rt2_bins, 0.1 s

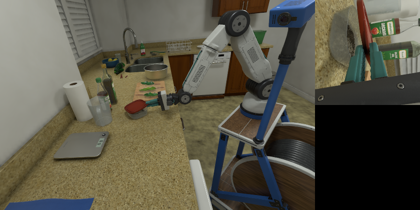R 683 505 982, 69 71 -16, 11 12 99, 9. Camera 40 997 1435, 65 -57 -50, -69 -72 -8

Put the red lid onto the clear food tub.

0 127 127 126 128 127 128 255
